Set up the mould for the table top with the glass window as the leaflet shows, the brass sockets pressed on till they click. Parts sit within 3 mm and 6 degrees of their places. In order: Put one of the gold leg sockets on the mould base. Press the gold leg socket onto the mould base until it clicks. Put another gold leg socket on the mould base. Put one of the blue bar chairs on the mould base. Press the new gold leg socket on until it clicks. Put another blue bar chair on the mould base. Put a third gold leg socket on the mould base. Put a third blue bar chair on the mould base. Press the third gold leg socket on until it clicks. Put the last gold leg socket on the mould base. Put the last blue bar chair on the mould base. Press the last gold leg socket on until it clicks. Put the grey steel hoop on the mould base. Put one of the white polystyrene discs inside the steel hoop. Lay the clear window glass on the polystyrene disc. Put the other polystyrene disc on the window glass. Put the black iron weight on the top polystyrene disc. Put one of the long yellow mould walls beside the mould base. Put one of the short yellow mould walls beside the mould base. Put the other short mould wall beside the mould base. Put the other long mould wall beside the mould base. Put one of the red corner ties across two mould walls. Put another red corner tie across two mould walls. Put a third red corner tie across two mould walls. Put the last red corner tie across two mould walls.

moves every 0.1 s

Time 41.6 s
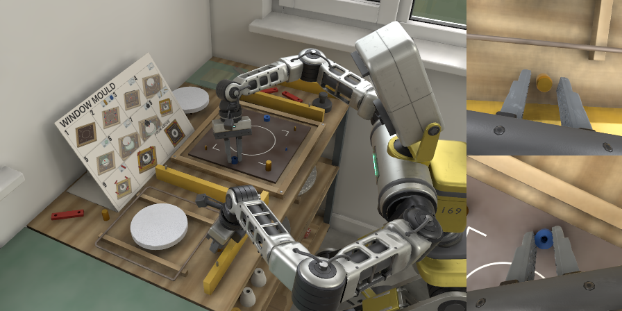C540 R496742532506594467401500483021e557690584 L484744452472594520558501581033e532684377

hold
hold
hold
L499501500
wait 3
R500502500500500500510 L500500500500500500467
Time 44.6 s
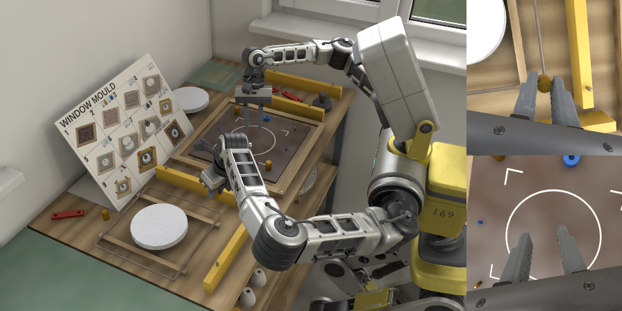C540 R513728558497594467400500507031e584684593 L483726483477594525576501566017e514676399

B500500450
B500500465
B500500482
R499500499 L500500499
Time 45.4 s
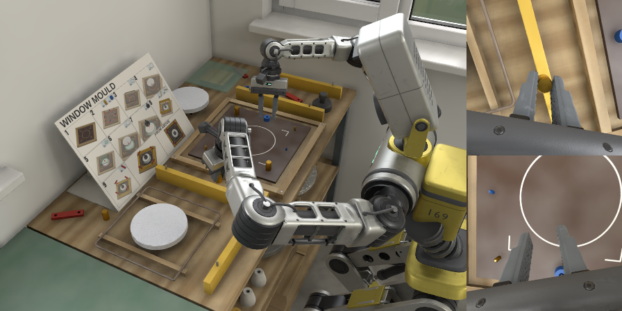C540 R523728567494594467402500518031e597684595 L485726496480594528582501557017e507676410

R497500515501506501500 L497501513500501500500
R493499531502513501500 L494502526500502500500
R491499545503521502500 L492503538500503500500
R489499550504527503500 L490503543500503500500
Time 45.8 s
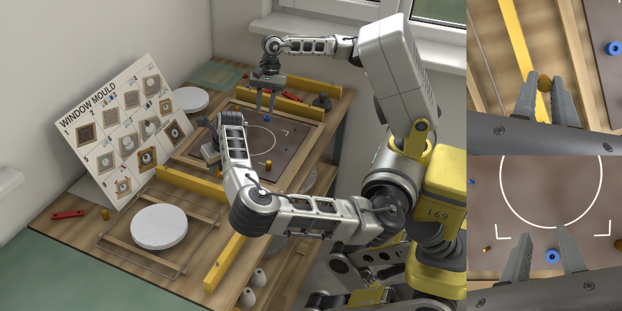C540 R521728579487595471406498535031e599684596 L483726506481594528584501555017e505676419

R489498551503531505500 L489502547500504500500
R489498549502532506500 L489503547501505500500
R489498547500532507500 L489504547501506500500
R489498545499532507500 L489504547501506500500
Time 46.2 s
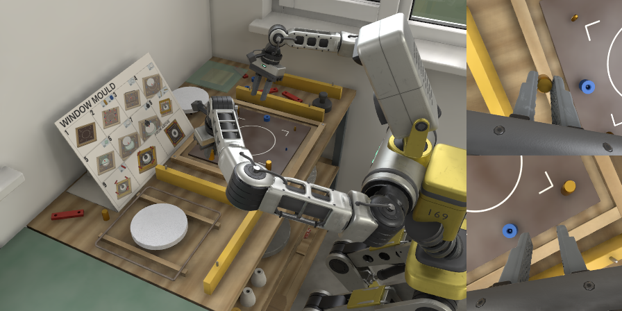C540 R516727600469594484432490573031e604685597 L478728526484594530587500549017e504678439

R490499545498532508500 L490505547500505501500
R490498545497532510500e508500503 L490508545500504501500
R490498546496531511500 L491513538501503500500
R490498547494530512500 L492516529501502500500
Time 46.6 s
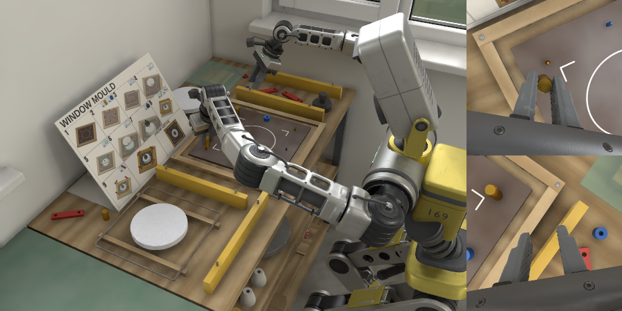C540 R512727619453588498474488596031e607686598 L475731545486594531590500543017e508684460

R489503549493529512500 L495511516
R489509550493527512500
R491518539494522511500
R494524526495516509500
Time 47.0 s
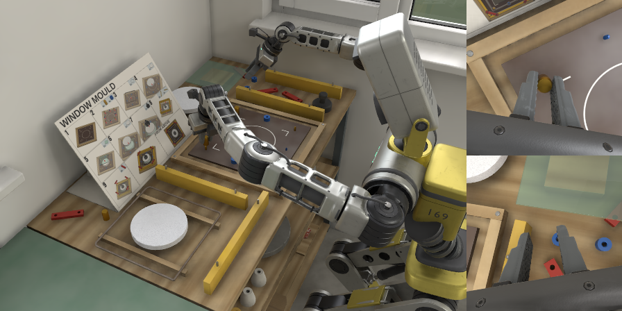C540 R508730639440579511514497599031e605691599 L473734549486594531591500542017e510686465

R497518514498509505500
hold
hold
R500500500500500500500
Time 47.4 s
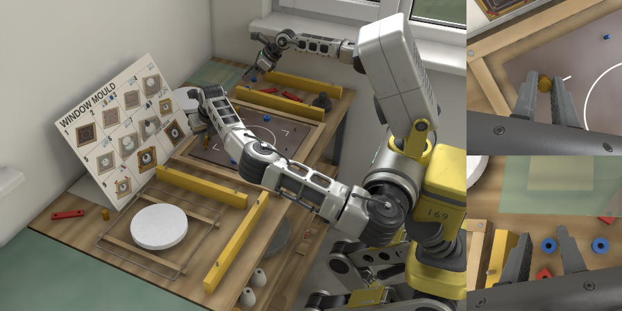C540 R508735642437577514522500598031e605693599 L473734549486594531591500542017e510686465

hold
R500502499
R500514499 L500502500499501500500
R500527500 L500504500
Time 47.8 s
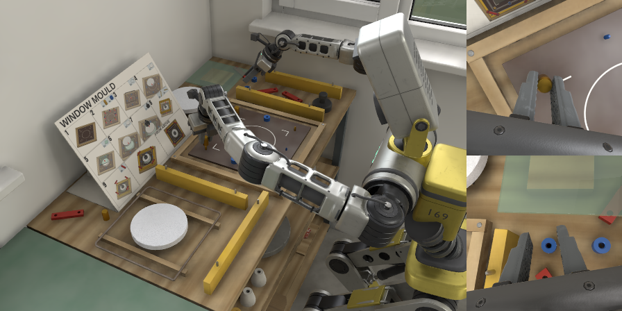C540 R508737642437577514522500597031e605694599 L473734548486594531591500542017e510686466

R500528500 L500507501
R500520499 L500508500
R500510499 L500511500
L500512500
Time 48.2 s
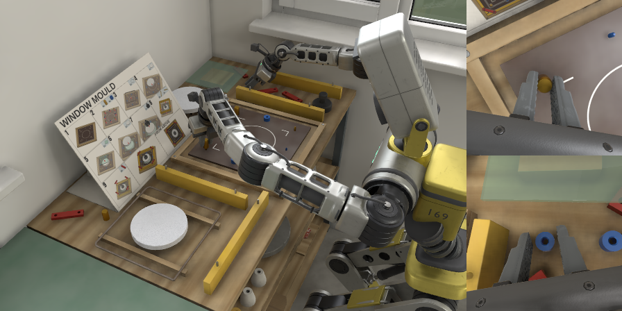C540 R508746642437577514522500597031e605698599 L473737549486594531591500541017e510688466

L500511500
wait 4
R499501501
hold
R499502500
